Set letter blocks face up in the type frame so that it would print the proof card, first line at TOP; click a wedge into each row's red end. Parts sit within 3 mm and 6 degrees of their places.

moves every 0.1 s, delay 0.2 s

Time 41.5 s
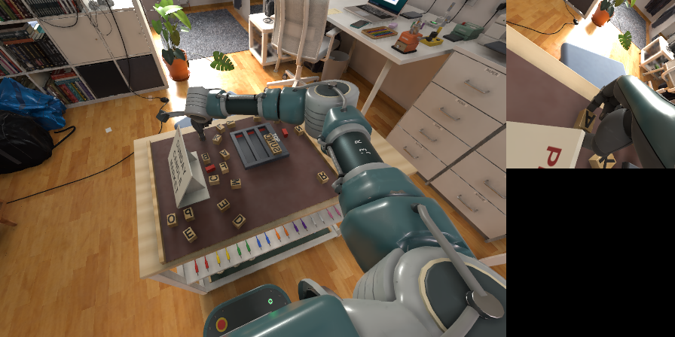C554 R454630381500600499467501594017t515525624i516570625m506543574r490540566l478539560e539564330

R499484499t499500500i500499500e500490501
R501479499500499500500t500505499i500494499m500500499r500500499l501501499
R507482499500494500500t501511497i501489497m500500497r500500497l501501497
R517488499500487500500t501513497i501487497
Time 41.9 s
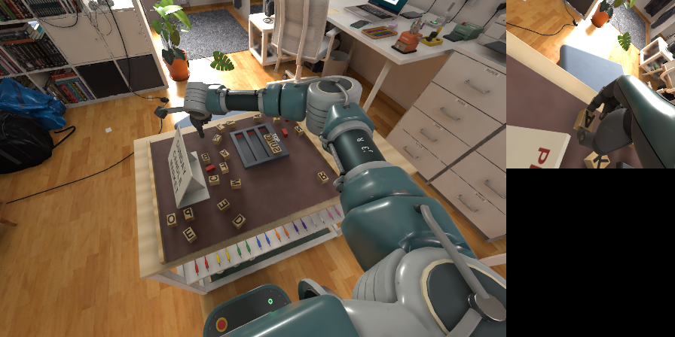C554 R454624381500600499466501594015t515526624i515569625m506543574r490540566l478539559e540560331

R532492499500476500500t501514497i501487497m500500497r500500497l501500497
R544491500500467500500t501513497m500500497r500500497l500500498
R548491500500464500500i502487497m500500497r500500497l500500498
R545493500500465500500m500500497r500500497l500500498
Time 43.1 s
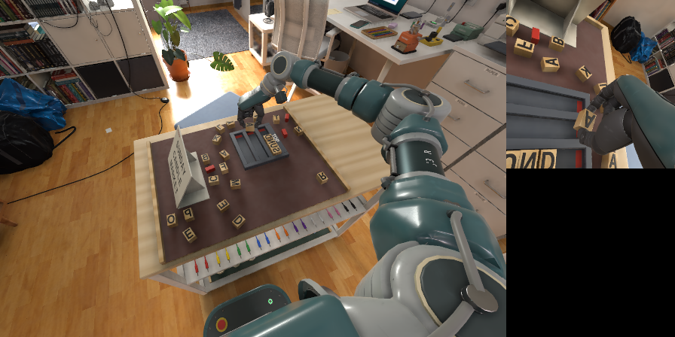C554 R504620382501600499401501490013t515528624i515567625m506544563r490541557l478541552e574563322

R518502498500485499500
R507501498500493499500
hold
hold
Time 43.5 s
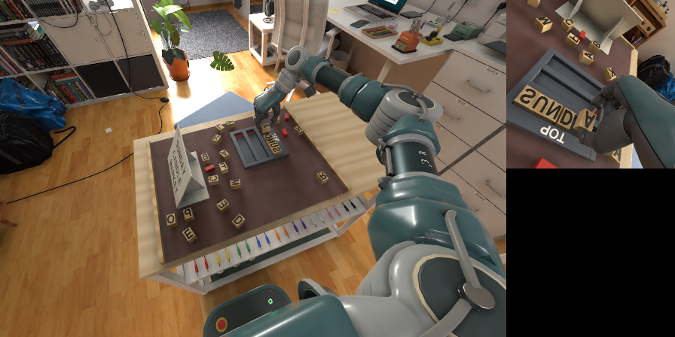C554 R513621381500600499407500464014t515528624i515567625m506545563r490542556l478542551e571564323

hold
R499505499
R499510499500501499500
R500513499
R500512498
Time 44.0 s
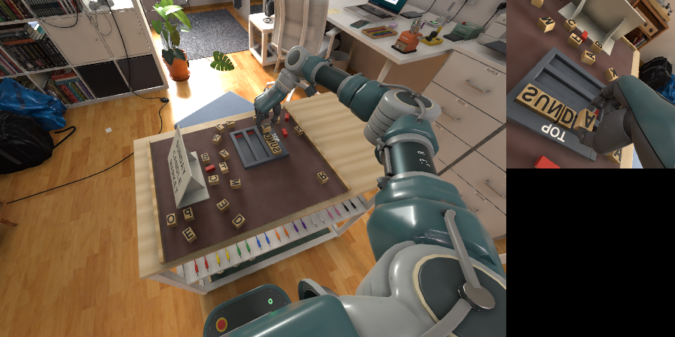C554 R513622382501600499407500464014t515528624i515567625m506545563r490542556l478542551e571565323

R501509495
R501506493
R501502495
R500501497t500510498i501490498r500501500
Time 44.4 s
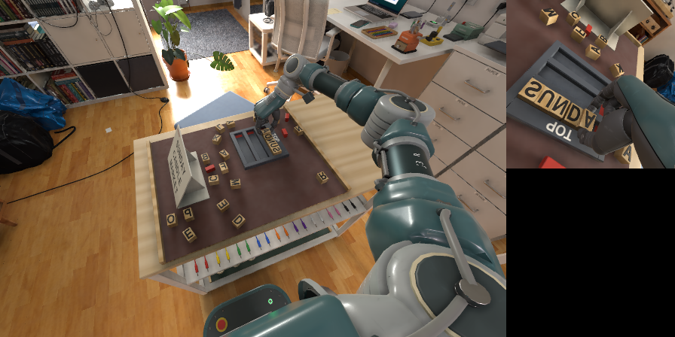C555 R514627381502600499406501465014t515528624i515567625m506545563r490542556l478542551e571567323

R500501498t501503499i501497499
R500501499t501500500i500501500r500499500
Rt501499500i500502500r500499500
R499498499t500498500i500502500
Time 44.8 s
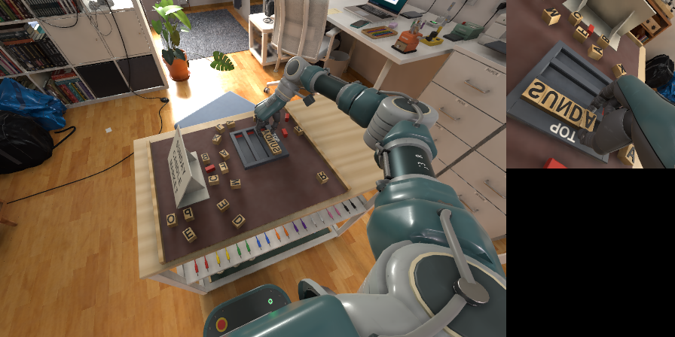C554 R514628380501600499406501465015t514527624i515568625m506545563r490543556l478542551e572567322

R499489499t500498500i500503500
R498480499t500498500e500490502
R490480503502499501500t500497500i500502500m500499502r500500502l500499501e494490504
R478487508504499501500m500499506r500500504l500498504
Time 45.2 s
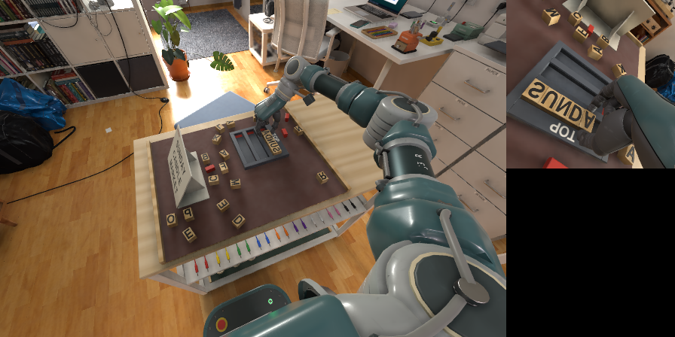C555 R514626380501600499406501465018t515525624i515570625m506545563r490542556l478542551e572567322

R460492516507499502500t500497500i500501500m500498507r500499503l501497504
R447493523509498503500m500499507r500499506l501499505
R440497526510498504500m500500506
R441503525510498504500r500500504l500500503
